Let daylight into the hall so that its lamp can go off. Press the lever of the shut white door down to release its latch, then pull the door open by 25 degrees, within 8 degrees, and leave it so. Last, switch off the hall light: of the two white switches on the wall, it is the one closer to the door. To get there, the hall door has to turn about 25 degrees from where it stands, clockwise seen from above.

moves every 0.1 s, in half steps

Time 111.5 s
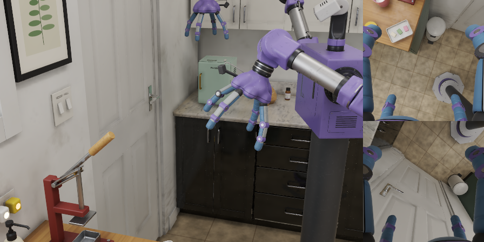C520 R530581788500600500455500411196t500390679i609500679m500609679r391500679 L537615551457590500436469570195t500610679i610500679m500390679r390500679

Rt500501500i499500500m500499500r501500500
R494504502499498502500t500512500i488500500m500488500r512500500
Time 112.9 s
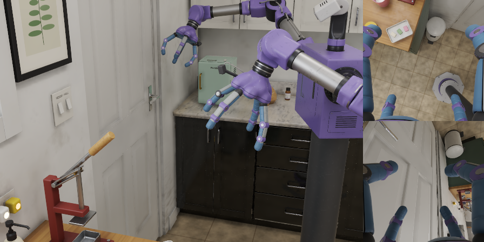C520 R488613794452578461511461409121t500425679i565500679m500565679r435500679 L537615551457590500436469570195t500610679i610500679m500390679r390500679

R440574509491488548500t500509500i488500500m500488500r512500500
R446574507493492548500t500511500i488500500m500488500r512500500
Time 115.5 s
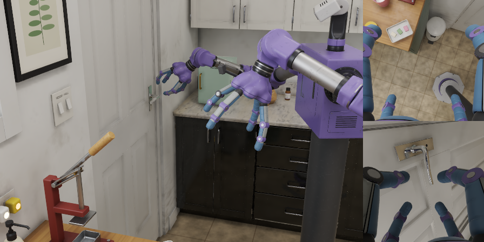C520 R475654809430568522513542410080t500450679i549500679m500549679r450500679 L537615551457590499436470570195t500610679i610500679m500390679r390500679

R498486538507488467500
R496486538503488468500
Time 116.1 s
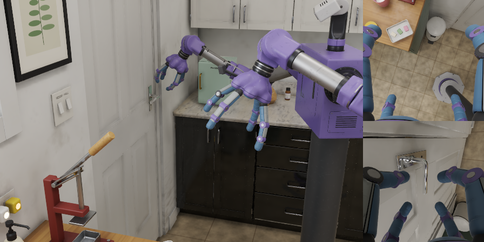C520 R475651818448584515536538415080t500450679i549500679m500549679r450500679 L537615551457590499436470570195t500610679i610500679m500390679r390500679

hold
R501498502499502498500
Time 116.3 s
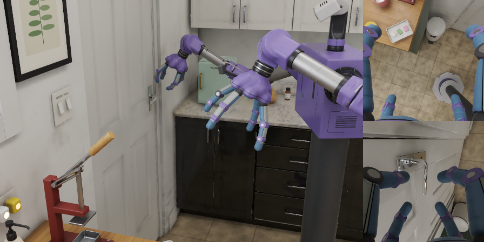C520 R475651819449585515537538415080t500450679i549500679m500549679r450500679 L537615551457590499436470570195t500610679i610500679m500390679r390500679

R501500502
hold
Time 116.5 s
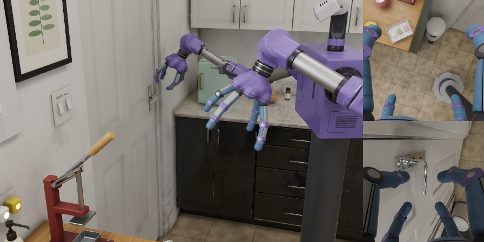C520 R475651819449585515536537415080t500450679i549500679m500549679r450500679 L537615551457590500436469570195t500610679i610500679m500390679r390500679

R498502501t500510500i491500500m500491500r509500500
R494506495t500513500i489500500m500489500r511500500
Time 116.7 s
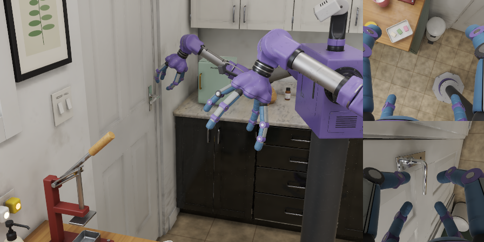C520 R475651819449585516536537415072t500455679i546500679m500546679r454500679 L537615551457590500436469570195t500610679i610500679m500390679r390500679

R488512489t500513500i488500500m500488500r512500500
R482522482t500503499i497500499m500497499r503500499
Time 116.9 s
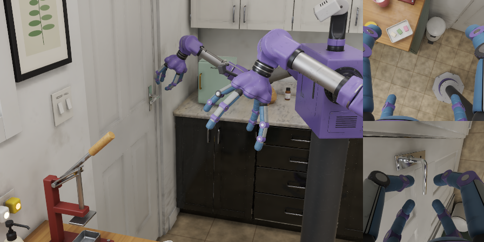C520 R474653817449585516536537414056t500463679i539500679m500539679r461500679 L537615551457590500436469570195t500610679i610500679m500390679r390500679

R474532476t500510496i486500495m500486495r514500495
R465544473502502499500t500502499i498500499m500498499r502500499
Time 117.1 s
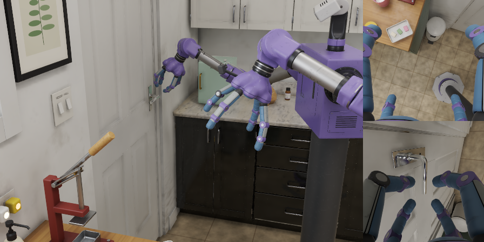C520 R472655815449585515536537414054t500464678i537500677m500537677r463500677 L537615551457590499436470570195t500610679i610500679m500390679r390500679

R459554472t500510497i487500496m500487496r513500496
R456560477t500514494i480500491m500480491r520500491
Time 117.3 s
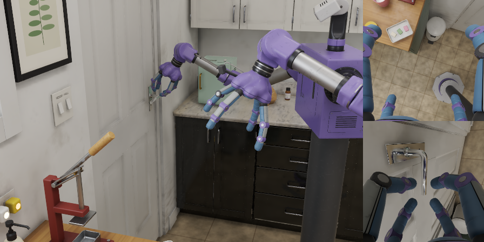C520 R466662812450585516536537414040t500470676i530500675m500530675r470500675 L537615551457590499436470570195t500610679i610500679m500390679r390500679

R461558486501502502500t500497502i503500503m500503503r497500503
R467550493i509500505m500509505r491500505
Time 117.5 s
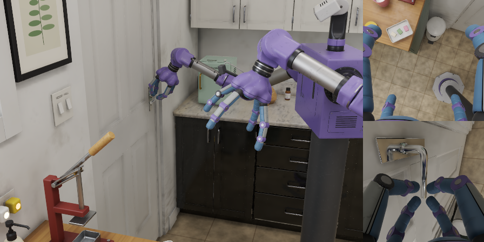C520 R462669811450585516535537414033t500473676i525500674m500525674r475500675 L537615551457590499436470570195t500610679i610500679m500390679r390500679

R475538499
R484524503
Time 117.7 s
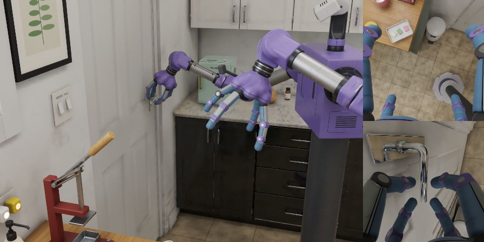C520 R459672811450585516535537414049t500466679i534500678m500533678r466500678 L537615551457590499436470570195t500610679i610500679m500390679r390500679

R490514503
hold
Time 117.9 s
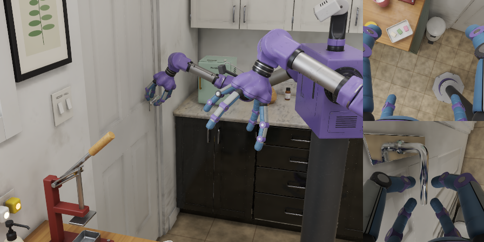C520 R459673811450585517535538414050t500465679i534500679m500534679r466500679 L537615551457590499436470570195t500610679i610500679m500390679r390500679

R500502500
hold
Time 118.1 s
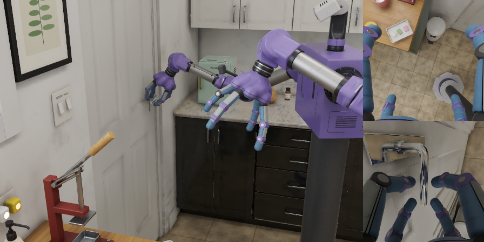C520 R459673811449585517535538414050t500465679i534500679m500534679r466500679 L537615551457590500436469570195t500610679i610500679m500390679r390500679

hold
Rt500510500i491500500m500491500r509500500
Rt500512500i488500500m500488500r512500500
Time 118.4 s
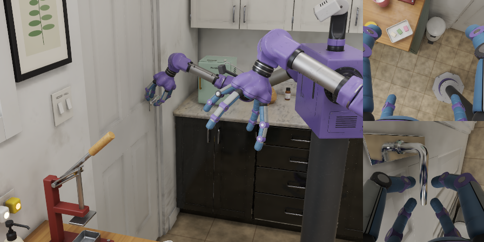C520 R459673811449585517535538414047t500467679i533500679m500533679r467500679 L537615551457590500436469570195t500610679i610500679m500390679r390500679

Rt500511500r512500500
Rt500506497i491500496m500491496r509500496
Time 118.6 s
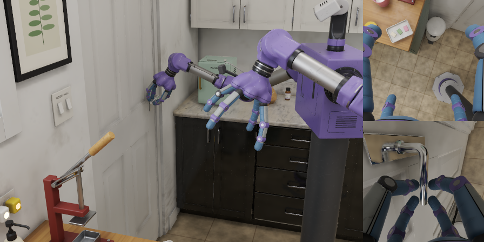C520 R459673811449585517535538414030t500476679i525500679m500525679r475500679 L537615551457590500436469570195t500610679i610500679m500390679r390500679

Rt500513493i481500490m500481490r519500490
Rt500510495i486500493m500486493r514500493
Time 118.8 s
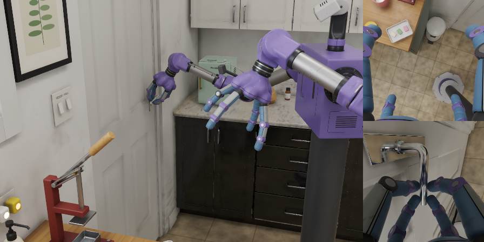C520 R459673811449585517535538414025t500477678i523501678m500522677r478500678 L537615551457590500436469570195t500610679i610500679m500390679r390500679

Rt500510496i487498494m499489495r511501495
Rt500513493i485495492m496487493r512504493
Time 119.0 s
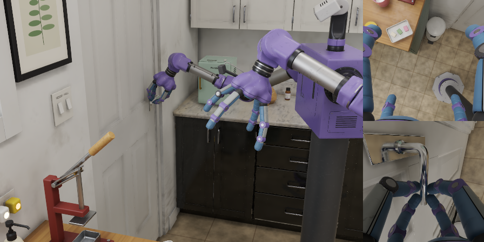C520 R459673811449585517535538414019t500479678i519503676m502518676r483498675 L537615551457590500436469570195t500610679i610500679m500390679r390500679

Rt500512493i486494492m496488494r511504494
Rt500511494i488493494m496490495r508504496
hold
R500502500502500499500i488492493m495490495r508505496
R499508498509500495500t500510494m495491495r507505496
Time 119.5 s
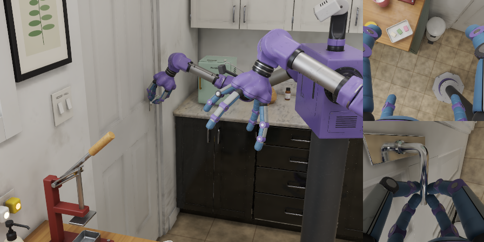C520 R459673811449585517535538414019t500479678i519503676m502518676r483498675 L537615551457590500436469570195t500610679i610500679m500390679r390500679

R498516499519500493500i489491494m495491496r507506497
R498522499526500490500t500510495m495492496r506506497
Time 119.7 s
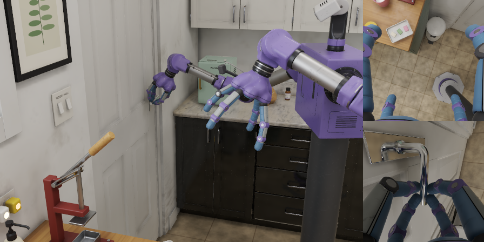C520 R459675811452585522536542417019t500479677i519503676m502518676r483498675 L537615551457590499436469570195t500610679i610500679m500390679r390500679

R499526498533500491500i490490494
R499528498537502489500i490489495r506506497
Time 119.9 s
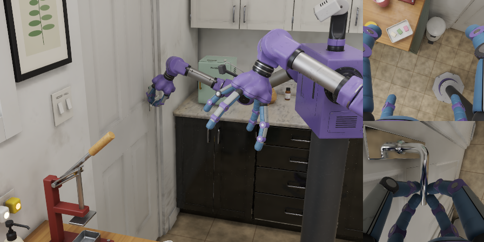C520 R459676811454584528538548420019t500479678i519503676m502518676r483498676 L537615551457590499436470570195t500610679i610500679m500390679r390500679

R501530502536502488500
R501530504536500488500t501509495i491489495m494493497r505507498
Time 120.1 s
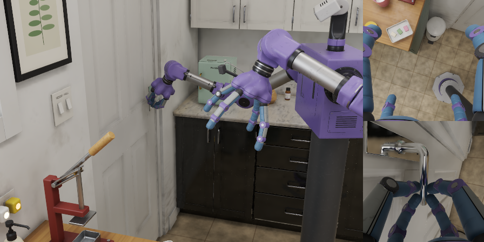C520 R459680811458581542540558429019t500479678i519503677m502518676r483498676 L537615551457590499436470570195t500610679i610500679m500390679r390500679

R502530506538500487500m494494497r504507498
R502528506536500488500t501508495i492490495
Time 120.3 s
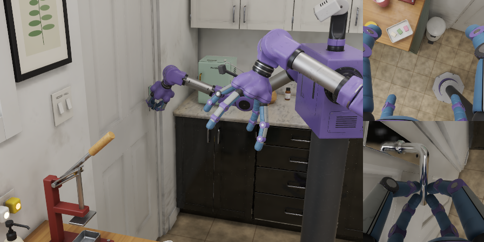C520 R459683812461576552543565437020t500479678i519503677m502518676r482498676 L537615551457590499436470570195t500610679i610500679m500390679r390500679

R502524508533502491500t501508495m494495497r503508498
R502520508527502492500i492490496r503508499
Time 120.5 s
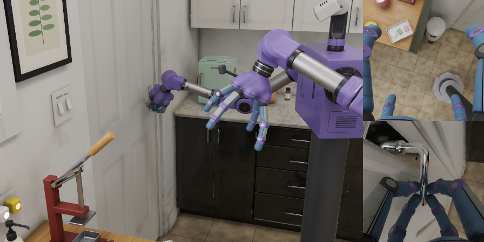C520 R459684813464572559545569443020t500479678i519503677m502518676r482498676 L537615551457590499436470570195t500610679i610500679m500390679r390500679

R504514505519500494500t501510494i491489495m494494497r505508498
R506508500510500497500t501512494i489488494m494491496r507508497
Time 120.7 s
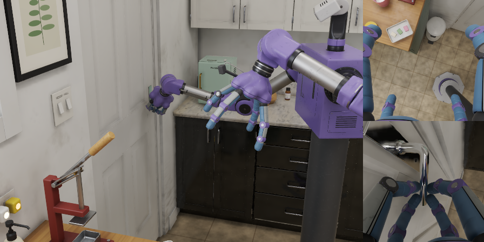C520 R460686814466568565546572449020t500479678i519503677m501518676r482498676 L537615551457590499436470570195t500610679i610500679m500390679r390500679

R513504496504502499500t501512493i488488493
R524500489498506501500t501512493r507509496
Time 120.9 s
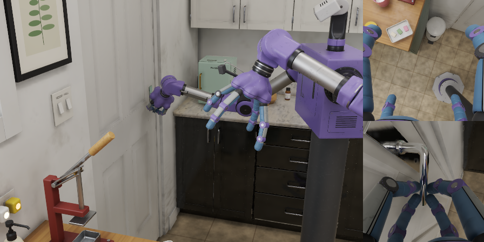C520 R460686814466567566547573450019t500479678i519502677m501518676r482498676 L537615551457590499436470570195t500610679i610500679m500390679r390500679

R534496482494508502500t501511494i489489494m494493496r506510497
R541492476487508504500
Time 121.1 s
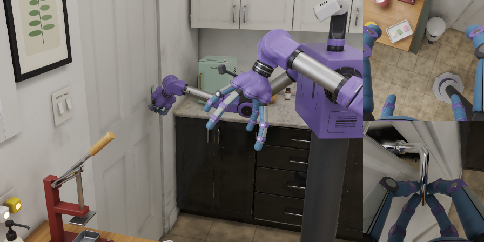C520 R463686812467567566545573448019t500479678i519502677m501517676r482498676 L537615551457590500436469570195t500610679i610500679m500390679r390500679

R546488472481510507500
R551482467474512512500
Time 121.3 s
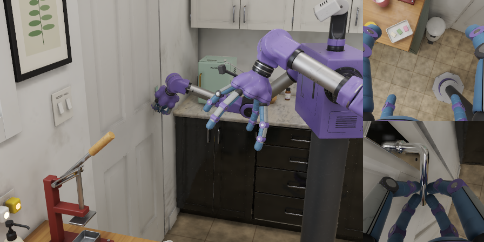C520 R469685808467571563541570442019t500479678i519502677m501518676r482498676 L537615551457590500436469570195t500610679i610500679m500390679r390500679

R555478461470512513500t501511494i490489494m493494497
R561476458468514513500
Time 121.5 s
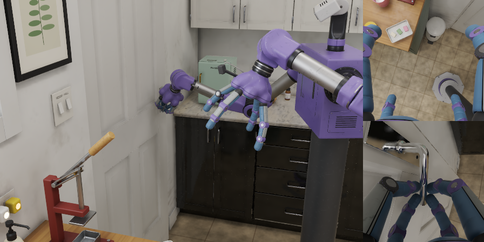C520 R473683805466574558536567435019t500479678i519502677m501518676r482498676 L537615551457590500436469570195t500610679i610500679m500390679r390500679

R562476455467514514500
R564478455468514513500t501511494i490490494r505509498
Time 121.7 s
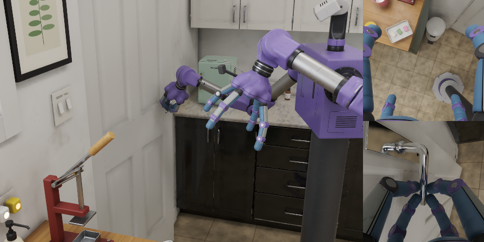C520 R482680799464579549527559424019t500479678i519502677m501518676r482498676 L537615551457590500436469570195t500610679i610500679m500390679r390500679

R563480453472514512500
R565482450476516511500
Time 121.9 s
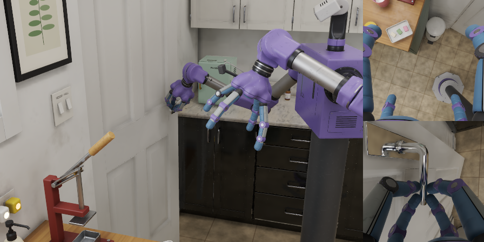C520 R487678796463581545522555419019t500479678i519502677m501518676r482498676 L537615551457590500436469570195t500610679i610500679m500390679r390500679

R562486449480516510500
R560490447483514507500t501511494i491490494m492495497
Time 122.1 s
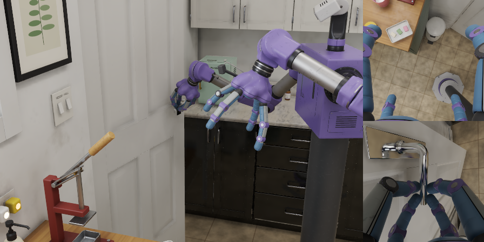C520 R494676790461583541515549414020t500479678i519502677m501518676r482498676 L537615551457590500436469570195t500610679i610500679m500390679r390500679

R554492449487514504500
R550494448490514503500
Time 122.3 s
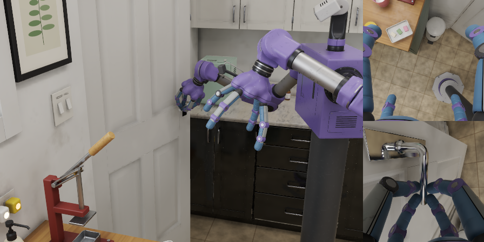C520 R500675785461584539509545411020t500479678i519502677m501518676r483498676 L537615551457590500436469570195t500610679i610500679m500390679r390500679

R546494451492512502500t501511493
R541496455492510502500t501512493i489490494m491494497
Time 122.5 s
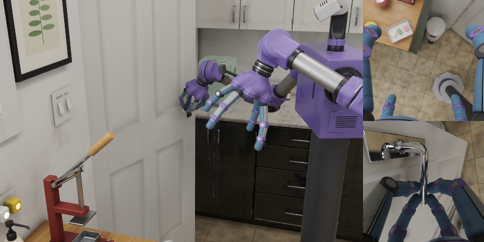C520 R506675780462584539504543410020t500479678i520502677m501518676r483498676 L537615551457590500436469570195t500610679i610500679m500390679r390500679

R534496459493510504500
R527498465494508502500t501512493i487489493m491492496r506509497
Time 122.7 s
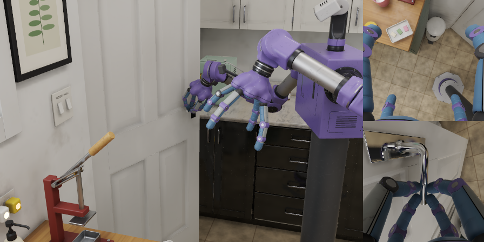C520 R511674775462584538499541409019t500479677i520502677m501518676r483498676 L537615551457590500436469570195t500610679i610500679m500390679r390500679

R521498471494506502500t501513493
R511498480494504502500t501513493
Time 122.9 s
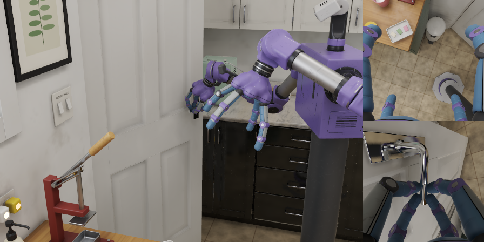C520 R514674773462584538498540408019t500479677i520502677m501518676r483498676 L537615551457590500436469570195t500610679i610500679m500390679r390500679

R505498488t501512493
R500498494498502501500t501512494
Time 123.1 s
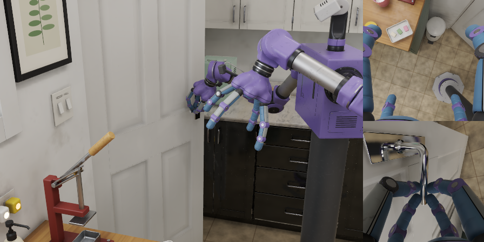C520 R515674771462585537496539408019t500479677i520502677m501518676r483498676 L537615551457590500436469570195t500610679i610500679m500390679r390500679

Rt501512494
Rt501512494i488489493
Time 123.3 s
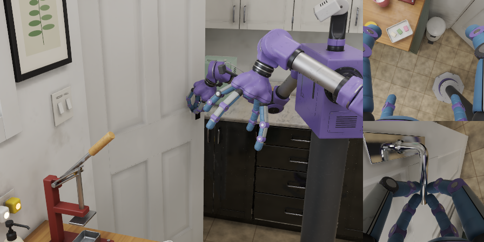C520 R515674771462585538496539408019t500479677i520502677m501518676r483498676 L537615551457590499436469570195t500610679i610500679m500390679r390500679

R495500497498500501500t501511493m491493496r505509497
Rt501510494i489490494m491494497
Rt501510494i490490494r504508497
Rt501506497i494496497m496496499r503504499
R497498497t500501500i499499500m499499500r501501500
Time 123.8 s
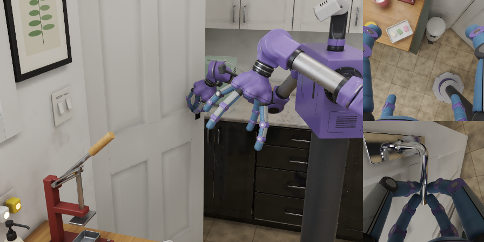C520 R515674771462585537496539408019t500479677i520502677m502518676r483498676 L537615551457590500436469570195t500610679i610500679m500390679r390500679

R498496494t500498500i502500500m500502500r498500500
R500490494t500497500i503500500m499504500r496500500
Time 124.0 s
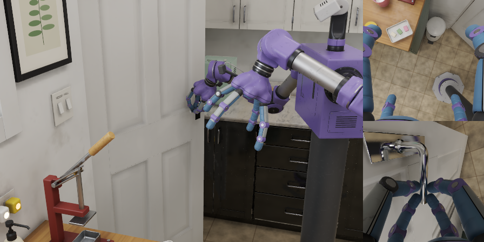C520 R515673770462585537496538408021t500477678i521502678m502518676r482498676 L537615551457590500436469570195t500610679i610500679m500390679r390500679

R505482490501500502500t500493500i508499500m499510501r490501501
R513470482503500503500t500478500i522499501m499523502r474502502
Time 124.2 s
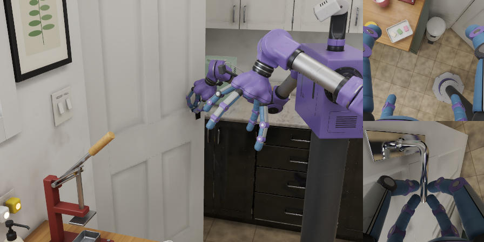C520 R516672769461584537495538408027t500475678i523502677m501521676r479498676 L537615551457590500436469570195t500610679i610500679m500390679r390500679

R519464472504500505500t500473500i532499501m499533502r466502502
R520464461509500510500t500474501i531499502m499532502r468501502
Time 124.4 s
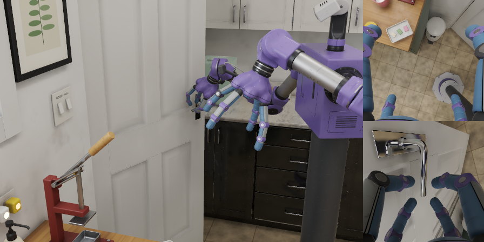C520 R518668766460583538495540408061t500458678i539501678m501538678r461500678 L537615551457590500436469570195t500610679i610500679m500390679r390500679

R521468457515500515500t500483501i520499501
R519474457515500515500
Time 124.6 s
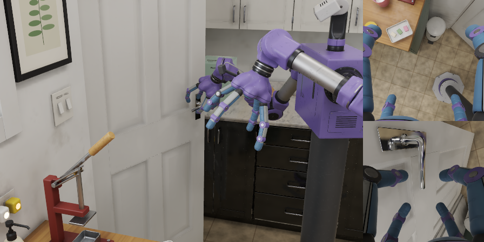C520 R520664762455579542493543410092t500444679i556500679m500555679r444500679 L537615551457590499436470570195t500610679i610500679m500390679r390500679

R516484460512500511500t500496500
R511490468509502508500
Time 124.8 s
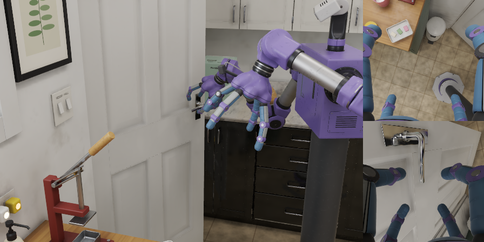C520 R521662758452575545491547412098t500441679i559500679m500559679r441500679 L537615551457590499436470570195t500610679i610500679m500390679r390500679

R507494475508502506500i501500500
R504496486m500501500
